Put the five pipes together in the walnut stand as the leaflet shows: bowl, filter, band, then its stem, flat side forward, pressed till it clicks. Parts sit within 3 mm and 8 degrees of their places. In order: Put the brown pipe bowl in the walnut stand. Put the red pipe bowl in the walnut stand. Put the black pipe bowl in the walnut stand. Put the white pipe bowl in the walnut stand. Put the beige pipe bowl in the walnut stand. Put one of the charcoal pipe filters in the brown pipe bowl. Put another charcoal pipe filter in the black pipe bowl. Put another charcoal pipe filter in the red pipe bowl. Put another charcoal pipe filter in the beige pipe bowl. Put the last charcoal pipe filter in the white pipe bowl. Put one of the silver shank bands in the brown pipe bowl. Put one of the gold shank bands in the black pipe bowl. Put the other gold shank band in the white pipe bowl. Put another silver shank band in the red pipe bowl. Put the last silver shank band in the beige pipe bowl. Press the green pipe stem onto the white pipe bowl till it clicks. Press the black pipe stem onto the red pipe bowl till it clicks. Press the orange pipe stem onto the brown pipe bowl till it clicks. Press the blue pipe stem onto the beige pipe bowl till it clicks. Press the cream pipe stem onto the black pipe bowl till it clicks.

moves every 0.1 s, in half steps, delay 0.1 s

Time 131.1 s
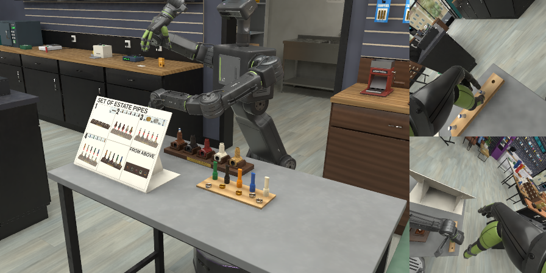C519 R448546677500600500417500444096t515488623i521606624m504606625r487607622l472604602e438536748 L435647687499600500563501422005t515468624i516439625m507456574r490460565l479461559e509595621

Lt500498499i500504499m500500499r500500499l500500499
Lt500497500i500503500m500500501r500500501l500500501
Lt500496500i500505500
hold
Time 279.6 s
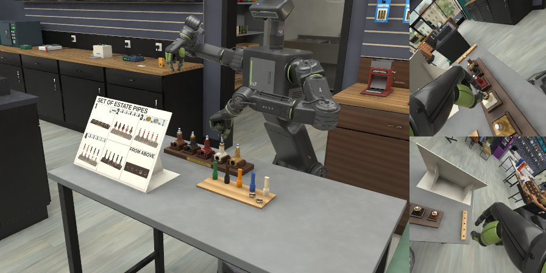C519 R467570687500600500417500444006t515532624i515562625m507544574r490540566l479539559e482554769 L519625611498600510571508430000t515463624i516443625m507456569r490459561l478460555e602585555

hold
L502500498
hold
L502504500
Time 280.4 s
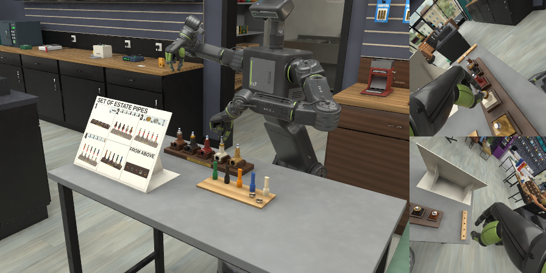C519 R467570687500600500417500444006t515532624i515562625m507544574r490540566l479539559e482554769 L519627610497599510571509430000t515463624i516443625m507456569r490459561l478460555e603586555

L502512500
L502506502
hold
L504498500
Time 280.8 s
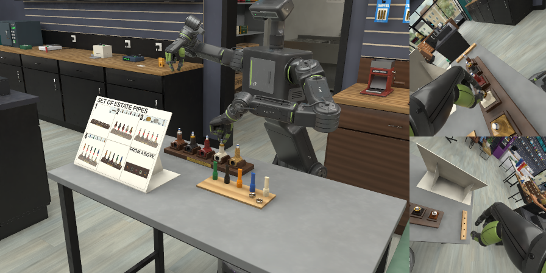C519 R467570687500600500417500444006t515532624i515562625m507544574r490540566l479539559e482554769 L519629611497599510571509430000t515463624i516443625m507456569r490459561l478460555e603587556

hold
L502498500
hold
Lt499497499
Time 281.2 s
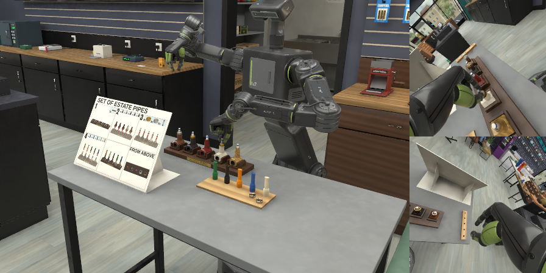C519 R467570687500600500417500444006t515532624i515562625m507544574r490540566l479539559e482554769 L519629611497599510571509430000t515463624i516443625m507456569r490459561l478460555e603587556

hold
hold
hold
L500498498
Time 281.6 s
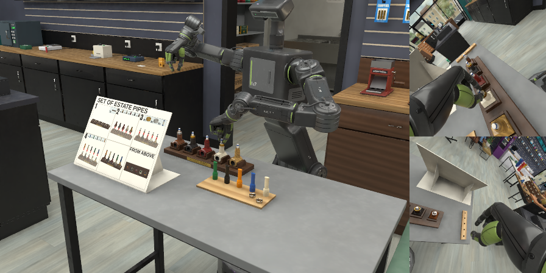C519 R467570687500600500417500444006t515532624i515562625m507544574r490540566l479539559e482554769 L519629611497599510571509430000t514463624i516443625m507456569r490459561l478460555e603587556

hold
L502498500
hold
hold
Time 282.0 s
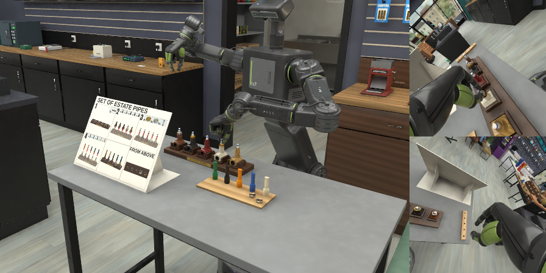C519 R467570687500600500417500444006t515532624i515562625m507544574r490540566l479539559e482554769 L519629610497599510571509430000t514463624i516443625m507456569r490459561l478460555e603587556

L502500500
L502502500t500498500i500501500
Lt500501500i500501500
Lt500502500i500498500
Lt500503500i500497500
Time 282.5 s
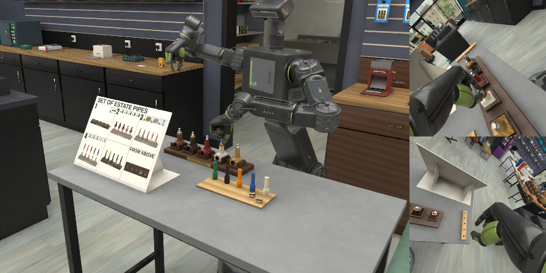C519 R467570687500600500417500444006t515532624i515562625m507544574r490540566l479539559e482554769 L519630610497599510571509430000t514464624i516443626m507456569r490459561l478460555e603587556

hold
Lm500500501r500500501l500500501
Lt501501500i500498500m500500502r500500502l500500502
Lt501501500r500502503l501501503
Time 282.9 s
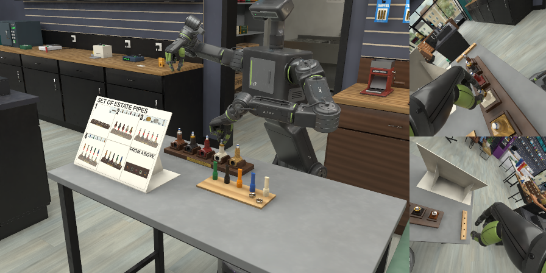C519 R467570687500600500417500444006t515532624i515562625m507544574r490540566l479539559e482554769 L519630610497599510571509430003t514467624i516440626m507456570r490459562l478460556e603587556

Li499499500m499500502r500501503
Li499499500m499500502r500501503l501501502
Lt500501500
Lm500500502l500500501
Lm500500502
L504482500t501509501i500491500r500500501
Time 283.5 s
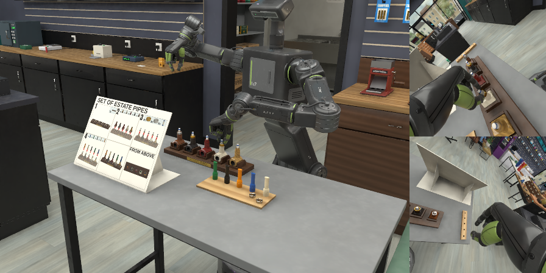C519 R467570687500600500417500444006t515532624i515562625m507544574r490540566l479539559e482554769 L519630610497599510571509430005t515468624i515438625m506456572r490460565l479461559e603587556

L504454498e496476494
L506440484
L515446462498498500500t500503500
L523466436496496500500
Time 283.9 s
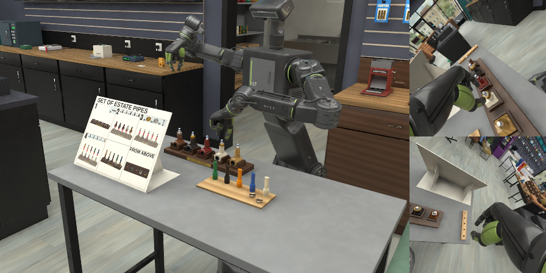C519 R467570687500600500417500444006t515532624i515562625m507544574r490540566l479539559e482554769 L519622609497599510571509430017t515476625i515430626m506456574r490460566l479461559e604583555

L531490415496494498500
L534512403496494498500
L534520401496494498500
L534522403496494498500
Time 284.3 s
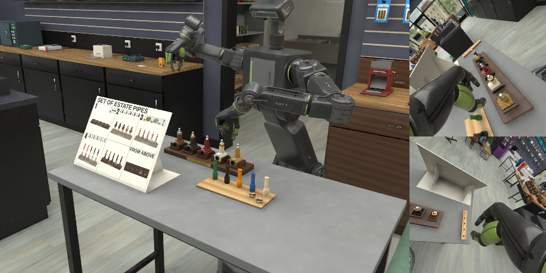C519 R467570687500600500417500444006t515532624i515562625m507544574r490540566l479539559e482554769 L526620589498600507574506433019t515477625i515429626m506456574r490460566l479461559e617579554

L534522405496494498500
L534522403496494498500
L534522403496494498500e528490504
L534522403494494498500e518490502
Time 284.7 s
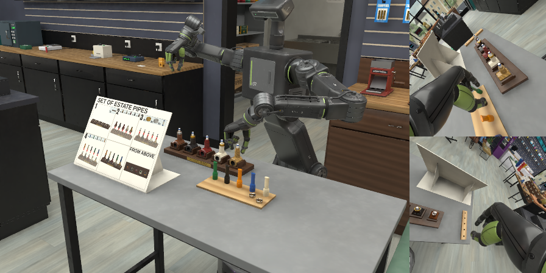C519 R467570686500600500417500444006t515532624i515562625m507544574r490540566l479539559e482554769 L532624570498600505576504436019t515477625i515429626m506456574r490460566l479461559e624578555

L534524405494494500500e512496502
L532534411496494498500
L527542420496494498500
L521554438
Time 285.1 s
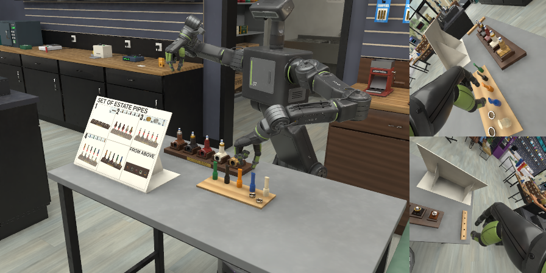C519 R467569686500600500417500444006t515532624i515562625m507544574r490540566l479539559e482554769 L540632547499600502580502440019t515477625i515429626m506456574r490460566l479461559e626578556

L515564460496498500500
L508558482
L504540496498498500500
L502520500
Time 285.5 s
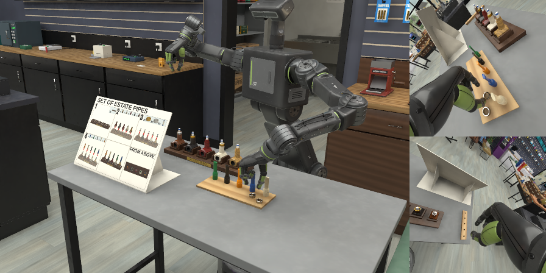C519 R467570686500600500417500444006t515532624i515562625m507544574r490540566l479539559e482554769 L543643539499600501580501441019t515477625i515429626m506456574r490460566l479461559e625582556

L502508502
hold
hold
hold
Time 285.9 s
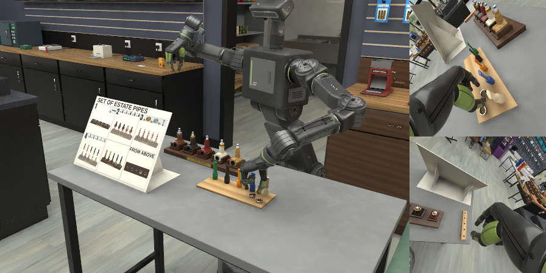C519 R467570686500600500417500444006t515532624i515562625m507544574r490540566l479539559e482554769 L543647539500600500581501441019t515477625i515429626m506456574r490460566l479461559e624583556

hold
L500496502
hold
L500496504
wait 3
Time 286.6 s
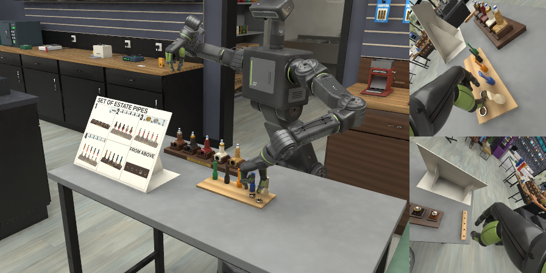C519 R467570686500600500417500444006t515532624i515562625m507544574r490540566l479539559e483554769 L543646539499600500581501441019t515477625i515429626m506456574r490460566l479461559e624583556

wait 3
L502502500
L504506498500500498500
L502510498
L502512500
L502514502
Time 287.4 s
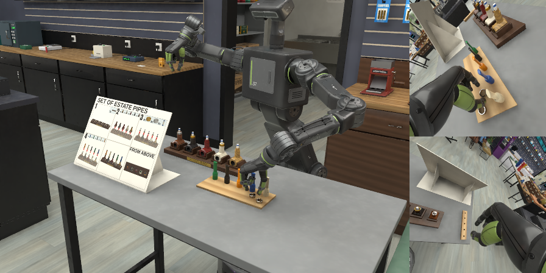C519 R467570686500600500417500444006t515532624i515562625m507544574r490540566l479539559e482554769 L543648538500600500581500441019t515477625i515429626m506456574r490460566l479461559e624583556

L502514502t500497500i500501500
L502510502t500493499i500505499m500500499r500500499l500500499
Lt500498500i500501500m500501500r499500500l500500501
L500500502i500502500
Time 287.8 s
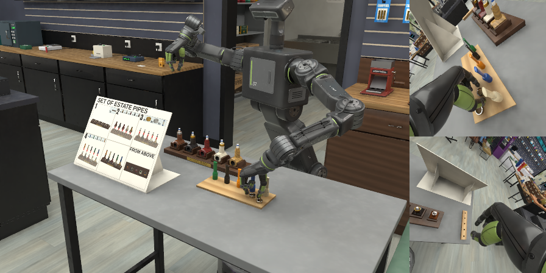C519 R467570686500600500417500444006t515532624i515562625m507544574r490540566l479539559e482554769 L543651538500600500581500441016t515474625i516431625m506456574r490460566l479461559e623585557

Lt500496500i500503500m500500501l500500501
Li499504500
Li500504500
Lt500497500i500504500
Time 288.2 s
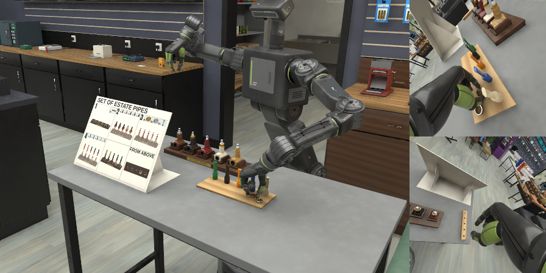C519 R467570686500600500417500444006t515532624i515562625m507544574r490540566l479539559e483554769 L543651538500600500581500441009t515470624i515434625m506457574r490460566l478461560e623585557

Lt499500500i500501500
Lt500495499i501505499m500500498r501500499l501500499
Lt501493498i501507498m500500497r501500497l501500497
L502494500t501492498i501508498m500500497
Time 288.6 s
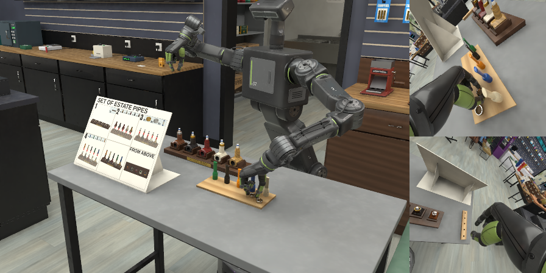C519 R467570686500600500417500444006t515532624i515562625m507544574r490540566l479539559e482554769 L543651538500600500581500441007t515468624i516435626m506456573r490460566l479461559e623585557

L502470502m500500497r500500497l501500497
L500444502m500500497r500500497l500500497
L500430506m500500497e512470496
L498426510m500500497r500500497l500500498
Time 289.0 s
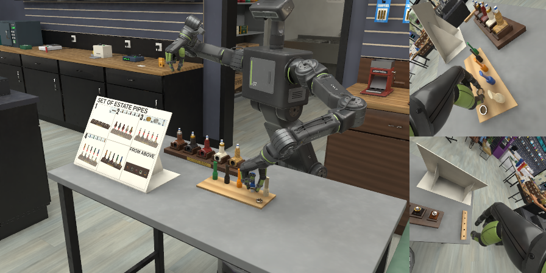C519 R467570686500600500417500444006t515532624i515562625m507544574r490540566l479539559e482554769 L543644538500600500581500441006t515468624i516436625m506456570r491460562l479461556e624583556

L494424518500502500500
L488424528m500500497r500499498l500499498
L479430548500504500500
L471440570500504500500
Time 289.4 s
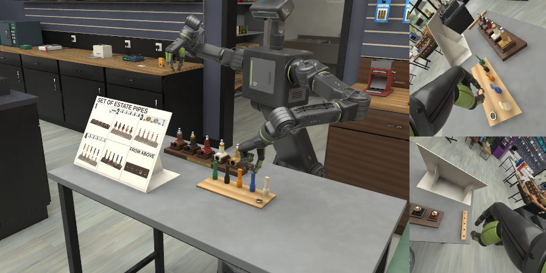C519 R467569686500600500417500444006t515532624i515562625m507544574r490540566l479539559e482554769 L541628543500600500580500440006t515468624i516436625m506456566r491460559l479460553e626577556

L463458583500506500500m500499498r499499499l500499499
L460474591500506500500
L458482593502506500500e468500493
L458482595502506500500r500499499
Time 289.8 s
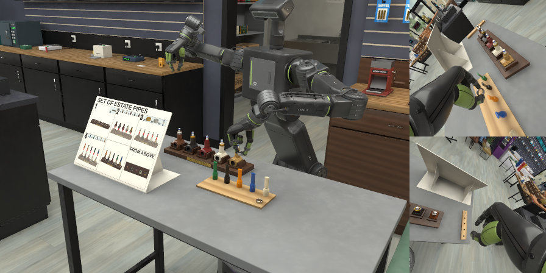C519 R467570686500600500417500444006t515532624i515562625m507544574r490540566l479539559e482554769 L532620561501600500578499437007t515468624i516436625m506455564r490459558l478459552e623577555

L458480595500506502500
L460482593500506502500
L460482593502506500500
L460482593502506500500
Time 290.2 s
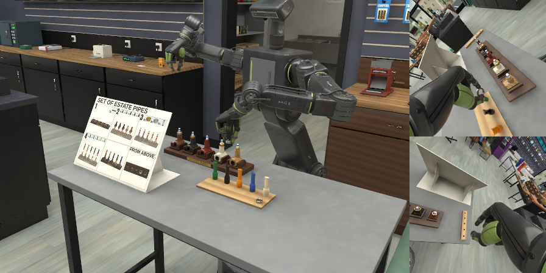C519 R467570686500600500417500444006t515532624i515562625m507544574r490540566l479539559e482554769 L523617582500600500575499434007t515468624i516436625m506455564r490458558l478459552e614577554

L458482593500506500500
L460484591500506500500e426500505
L460484593500506502500e424496509
L460488591500506502500
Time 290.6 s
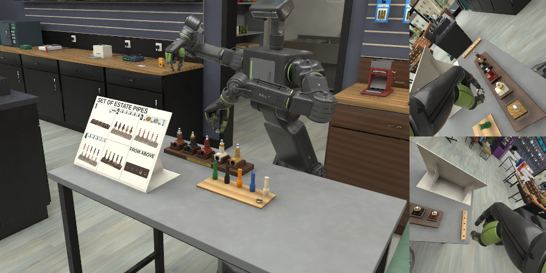C519 R466570687500600500417500444006t515532624i515562625m507544574r490540566l479539559e482554769 L512613604501600500571499430007t515468624i516436625m506455564r490458558l478459552e594578555

L462500587502506502500
L469516577502506500500
L479538558500504500500
L487552534500502502500
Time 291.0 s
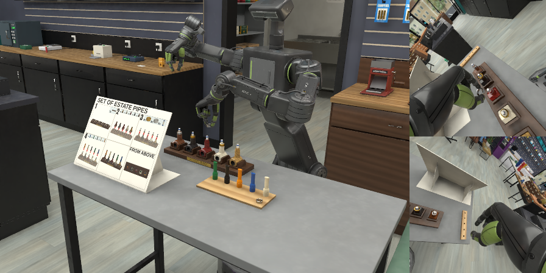C519 R466570687500600500417500444006t515532624i515562625m507544574r490540566l479539559e482554769 L505615620501600500568500427007t515468624i516436625m506455564r490458558l478459552e581580558

L496546514
L502532502
L504514500
hold
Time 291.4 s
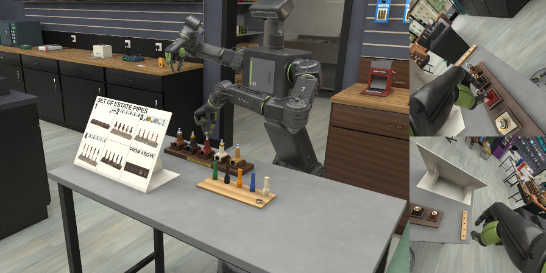C519 R467570687500600500417500444006t515532624i515562625m507544574r490540566l479539559e482554769 L504625623500600500568500427007t515468624i516436625m506455564r490458558l478459552e579586560

L504498500
hold
Lt502493498
hold
L504498498
L504498496
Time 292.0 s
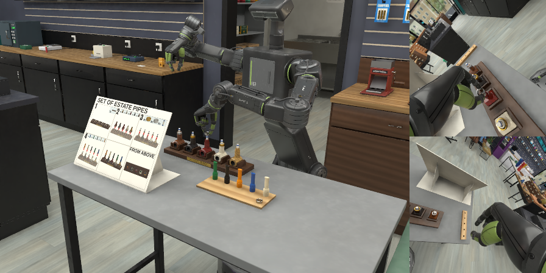C519 R466570687500600500417500444006t515532624i515562625m507544574r490540566l479539559e482554769 L504625623500600500568500427007t516468624i516436625m506455564r490458558l478459552e579586560

hold
hold
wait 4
L502500500
L500502498
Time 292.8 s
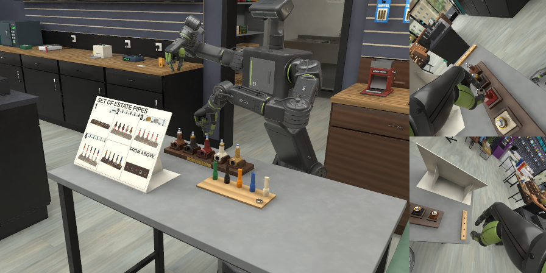C519 R466570687500600500417500444006t515532624i515562625m507544574r490540566l479539559e482554769 L504625622500600500568500427007t516468624i516436625m506455564r490458558l478459552e579586560

L500504498
L502504500
L502508500
L502514500
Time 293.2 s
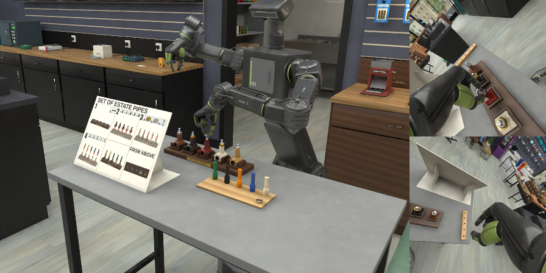C519 R466570687500600500417500444006t515532624i515562625m507544574r490540566l479539559e482554769 L503626622500600500568500427007t516468624i516436625m506455564r490458558l478459552e579586560

L502516500
L504516500
L504516500
L504516498
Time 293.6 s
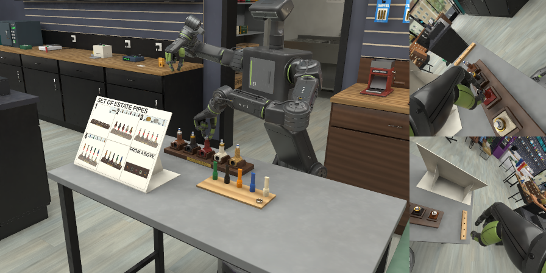C519 R466570687500600500417500444006t515532624i515562625m507544574r490540566l479539559e482554769 L504630622500600500568500427007t516468624i516436625m506455564r490458558l478459552e580588561

L502512498
hold
L502500500t500494498
hold
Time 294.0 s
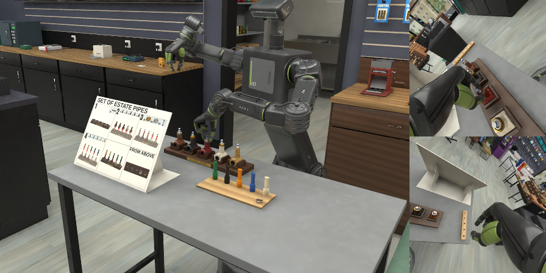C519 R466570687500600500417500444006t515532624i515562625m507544574r490540566l479539559e482554769 L503632622500600500568500427007t516468624i516436625m506455564r490458558l478459552e580590561

hold
Lt500495499i501505499
Lt500498500i500502500
Lt500501500i500499500
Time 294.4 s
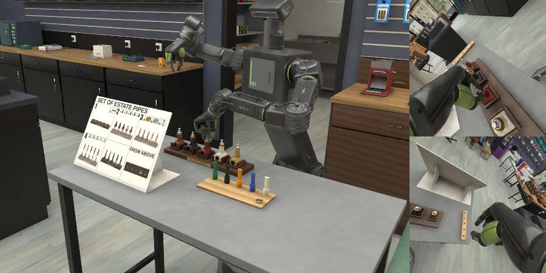C519 R466570687500600500417500444006t515532624i515562625m507544574r490540566l479539559e482554769 L503632622500600500568500427007t516468624i516436625m506455564r490458558l478459552e580590561

Lt500503500i500497500
Lt500503500i500497500
hold
Lt500503500m500501503r500500502l500500502
Lm500500506r500500504
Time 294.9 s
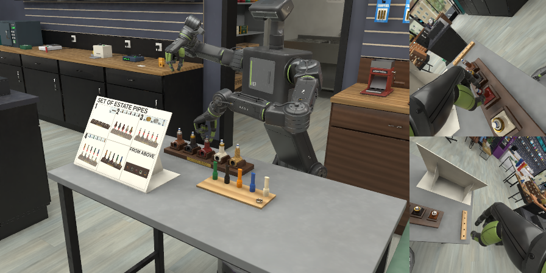C519 R466570687500600500417500444006t515532624i515562625m507544574r490540566l479539559e482554769 L503632622500600500568500427012t516471624i516433626m506455564r490458558l478459552e580590561

Lt499502500m500500506r500501503l500502505
Lm500500502
Lt499501500m500500502r500500502l500500503
Lm500500502r500500502l501500502
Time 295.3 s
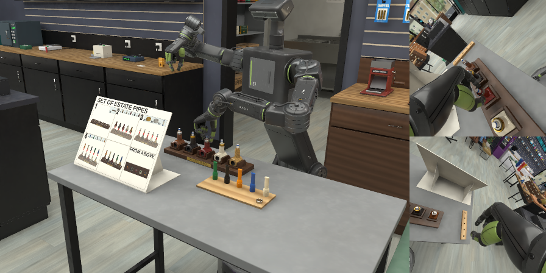C519 R466570687500600500417500444006t515532624i515562625m507544574r490540566l479539559e482554769 L503632622500600500568500427014t515473624i516433626m506456570r490459561l478461556e580590561

hold
L504494500t500503500i499497500m500500502r500500502
L504470500m500500502r500500502l500500501e494480496
L504444496l500500501
L508434484m500500502r500500502
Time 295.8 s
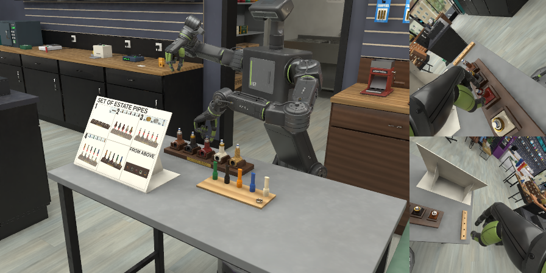C519 R466570687500600500417500444006t515532624i515562625m507544574r490540566l479539559e482554769 L504630622500600500568500427017t515476624i515430626m507456572r490459564l479461559e580588561

L517438468500498498500m500501501r500501501
L529458442500496500500r500501501
L541482419500496500500
L546500409500496500500
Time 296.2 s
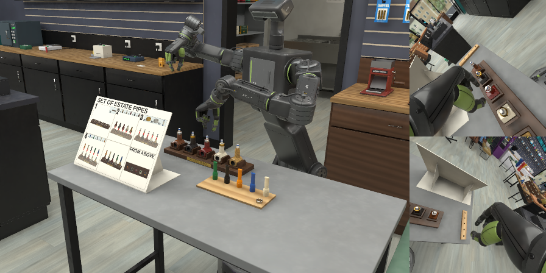C519 R466570687500600500417500444006t515532624i515562625m507544574r490540566l479539559e482554769 L507618615500600500569500428018t515477624i515430626m507456574r490459566l479461559e585582557

L546510409500494500500
L546516409500494498500
L544516409500494498500e572488493
L544516409500494500500
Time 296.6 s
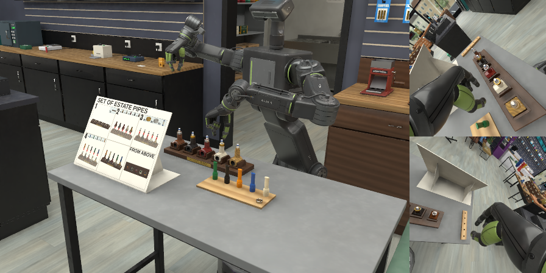C519 R467570686500600500417500444006t515532624i515562625m507544574r490540566l479539559e482554769 L517619595500600500572500431018t515477624i515430626m507457574r490460566l479461559e602581554

L544514409500494500500
L546516411500494500500
L546516409
L544516411498496500500
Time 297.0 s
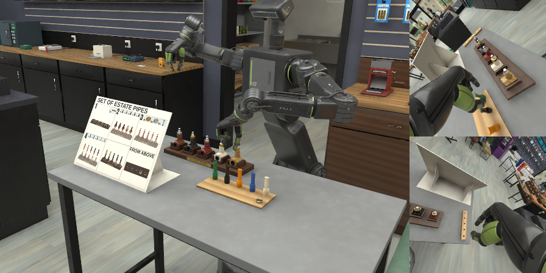C519 R467570686500600500417500444006t515532624i515562625m507544574r490540566l479539559e482554769 L526623575500600501575501434018t515477624i515430626m507457574r490460566l479461559e617579554

L544514411498494498500
L544514409500494498500
L544516409500494500500
L544518411498494500500
